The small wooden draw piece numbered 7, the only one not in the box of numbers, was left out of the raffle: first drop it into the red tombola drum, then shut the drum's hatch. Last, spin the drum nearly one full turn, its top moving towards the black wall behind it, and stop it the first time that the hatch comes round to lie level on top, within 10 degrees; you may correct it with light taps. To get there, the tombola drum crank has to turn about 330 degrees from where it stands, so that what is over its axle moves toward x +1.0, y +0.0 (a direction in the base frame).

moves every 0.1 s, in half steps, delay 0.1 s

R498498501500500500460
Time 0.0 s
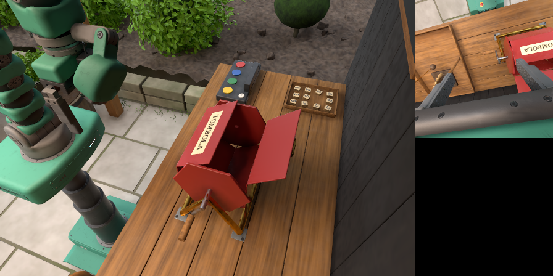C549 R440585345500600500536500593110e391526377

R503504512499498498500
R509514529499496498500
R519528553500492496500
R528546575502488495500
R533554592501486493500
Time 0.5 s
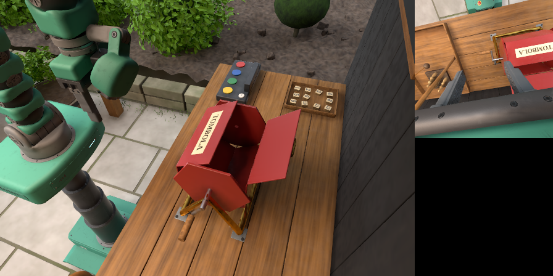C549 R444590353502600500531500595070e390526381

R536558604501484491500
R538560610503484490500
R540562609503484490500
R539564607503482490500
R538562610503482490500
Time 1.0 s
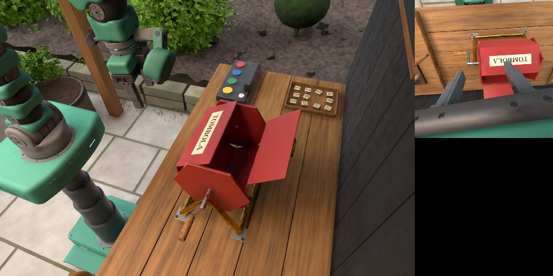C549 R454608381508600501516497599070e392529396

R539564612503484490500
R540564609502484488500
R537562608502484488500
R538562610503482490500
R538564610503482490500
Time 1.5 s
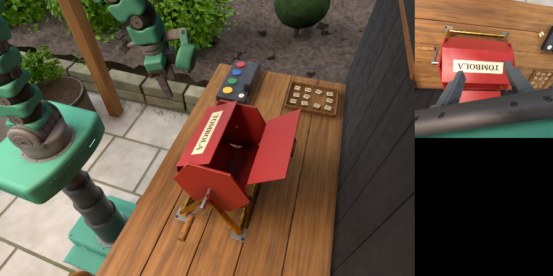C549 R465626411516599504500496600070e399536412

R540564609504484490500
R538562610504484490500
R540562609503482490500
R538564610503482490500
R538564610503484490500
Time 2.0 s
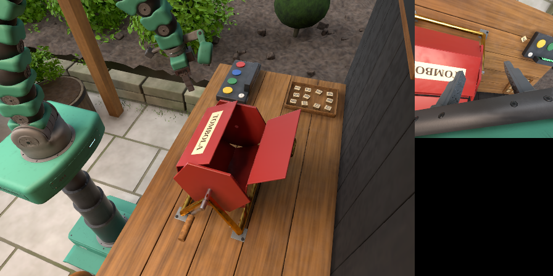C549 R475643437522597508485495599070e410547428

R540564609504484488500
R537570608504482490500
R537574602504482490500
R533582597503484490500
R532588589502484488500
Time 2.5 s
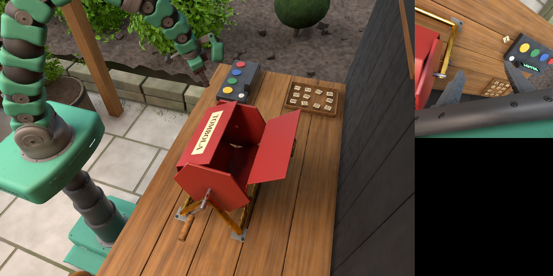C549 R487664469528595514467496594070e423562445

R527596584503484490500
R527602578504484490500
R526606569504484490500
R523610562503484490500
R520614555503484490500
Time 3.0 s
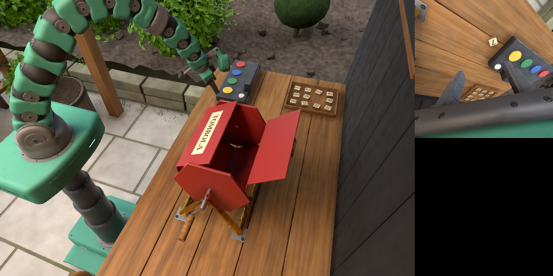C549 R495692490532593519453498588070e435584460

R515612543503486490500
R512600534503488492500
R509576527501492493500
R508552519502494495500
R506524510
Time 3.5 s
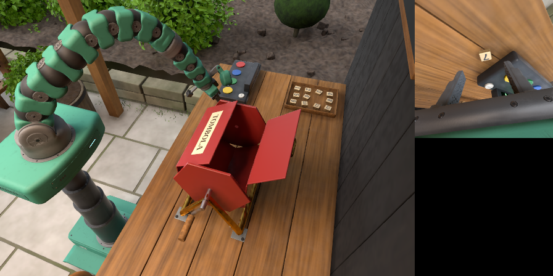C549 R498719500535591524444500583070e445609468

R501510502
hold
hold
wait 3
R498496501
R498494501
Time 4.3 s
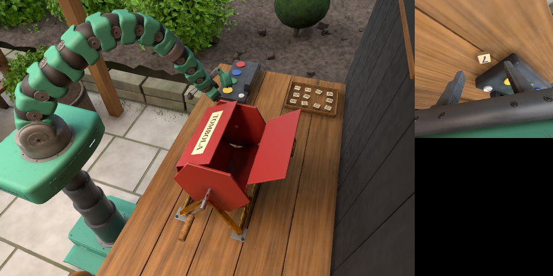C549 R498721501536590525443500582070e446612468

hold
R500498500
hold
R503502501500500500484
R512522508499502498500
R519544516
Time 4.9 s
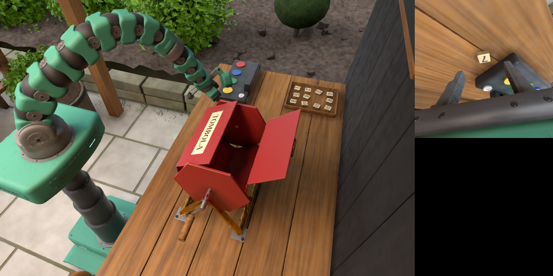C549 R499721501536590525443500582070e446612468

R523556521500502500500
R523554521502504499500
R518548517
R514530514
R507514508
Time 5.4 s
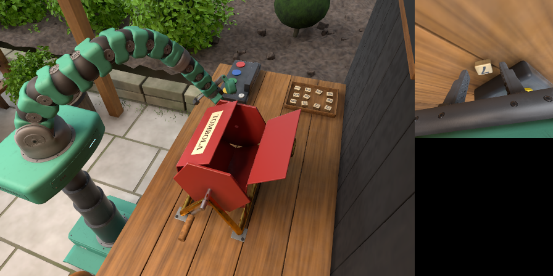C549 R505735505537590524445500584054e450628471

hold
hold
hold
R499498498500500500460
R499498498500500500460
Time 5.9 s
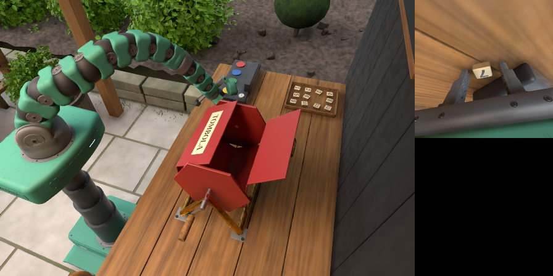C549 R506737506537590524445500584054e451630471

R500496500500500500460
R498496501500500500471
hold
R500498500
hold
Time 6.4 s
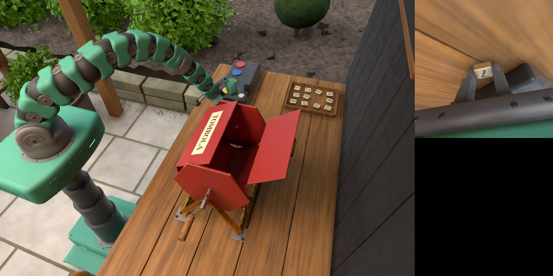C549 R506737506537590524445500584029e451630471

hold
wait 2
R498472501
R500444500
R500418494497500503500
R498404490
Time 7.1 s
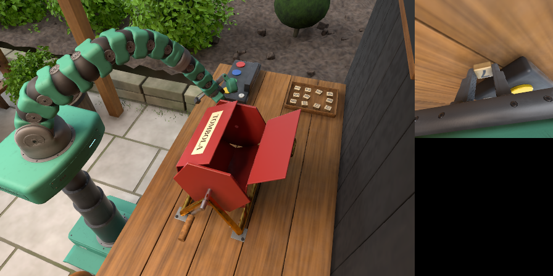C549 R506731506537589524446500584029e450625470

R500386483494500507500
R500380478494500511500
R503376475494500511500
R502376473492500512500
R503376475492500512500
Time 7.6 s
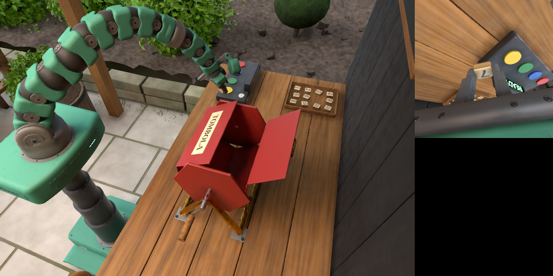C549 R506702501531593520446500584029e446600466

R501378471492500512500
R502380467492500512500
R504378462492500512500
R504388447492500512500
R507398432492500512500
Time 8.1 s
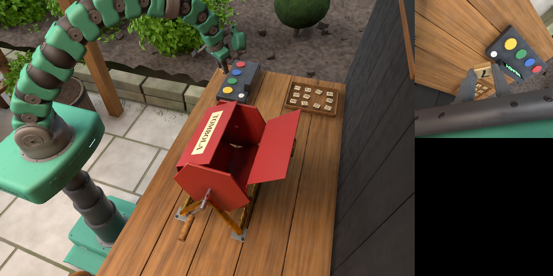C549 R506669492522597514446500584029e443580458

R509414410492500512500
R512430396494500511500
R512450387494500511500
R511470379493500509500
R514486374494500507500
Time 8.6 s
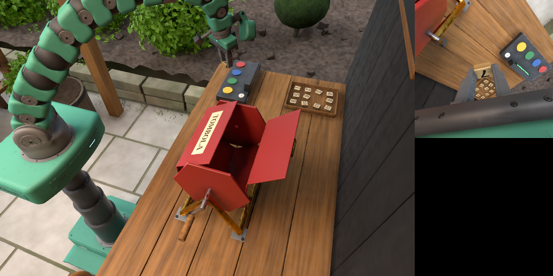C549 R508648468513599508446500584029e445568442

R513494372494502507500
R514498374495502509500
R514500374494500507500
R514500374494500507500
R512498376494500507500
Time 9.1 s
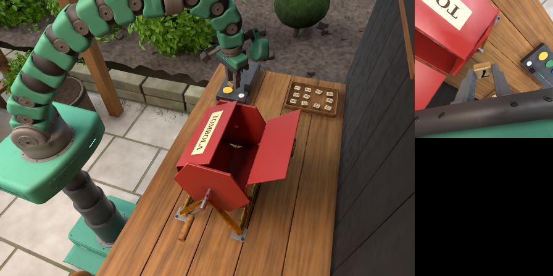C549 R512647433506600504446500584029e450566422

R514504380495500504500
R512512387495500504500
R508534402496500506500
R507552422
R505562444498500501500
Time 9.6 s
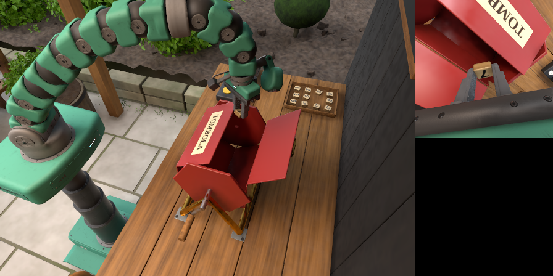C549 R516651402501600501446499584029e457572403

R502566462
R501568476
R500564483
R500550489
R500534494
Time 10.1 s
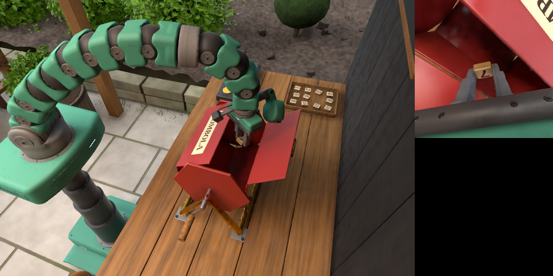C549 R517669391500600500446499584029e461582396

R497516497
hold
hold
hold
R500498500498500501519
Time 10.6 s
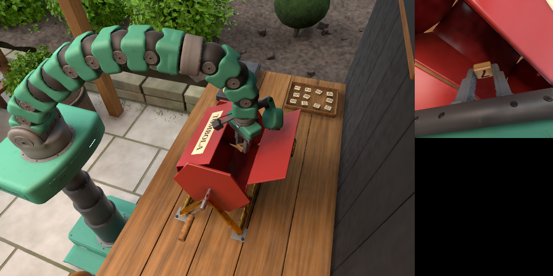C549 R517674390500600500446500584029e462584395

hold
hold
R498496501
hold
hold
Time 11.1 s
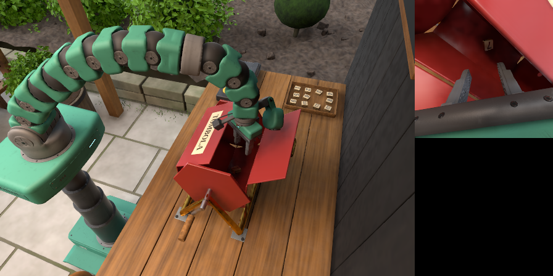C549 R517674390500600499446500584048e462585396

hold
hold
R497470497505504496460
R495442493512506493460
R494416485517510489460
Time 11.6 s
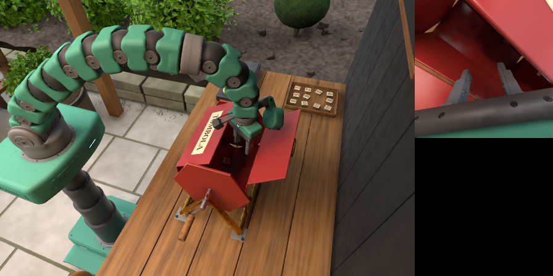C549 R517672390501600501447500585048e461583395

R499408477520514485469
R504418451532520478500
R509442425543526472500
R514466408549530467500
R516478405550532464500
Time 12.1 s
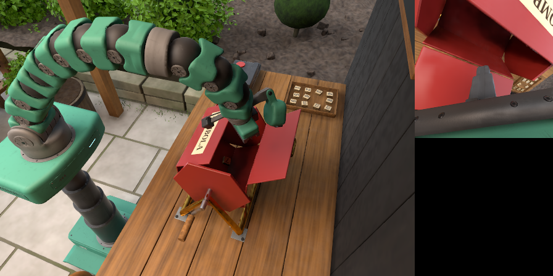C549 R517652379521595525460485590000e448571375

R517486404549532467500
R521490403549530467500
R532504409548530465500
R543520415547532466500
R556542436540528471500e516614459
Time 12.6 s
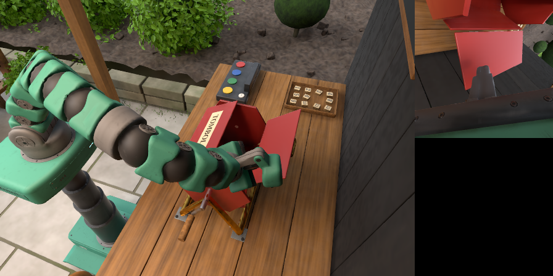C549 R524649353559562552475452584000e435589345

R564550461533522476500e533600469
R563548492524514484500e543584493
R560540519511508491500
R556528538
R547514541
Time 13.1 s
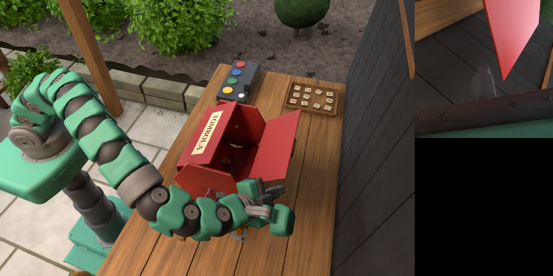C549 R540661344577535553479435573000e443614340

R518488534500500500500
R485464528
R467454520497498503500
R462456524495496509500
R458464524493494514500
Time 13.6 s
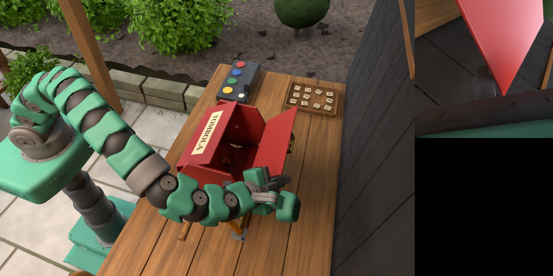C549 R542657351578535553480435573000e444609344

R453466521489494515500
R449474518490494517500
R445478520490494517500
R445482520491494515500
R444486521491494515500
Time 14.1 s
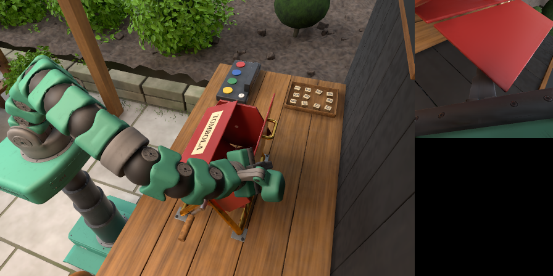C549 R531651356570548553484438577000e434590343

R444492523491496515500
R444496523493496514500
R444502521493496516500
R443504519492496516500
R444514523492496516500
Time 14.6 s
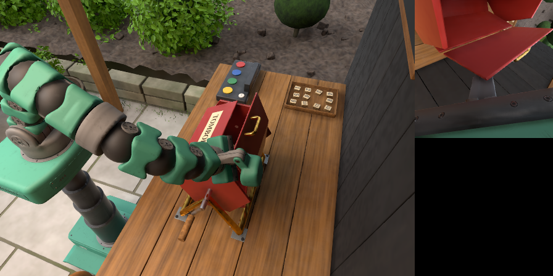C549 R514649362561562550490444582000e425577345

R450518520493496514500
R457520517496498510500
R468516511496500506500
R483508505
R491502506499498503500
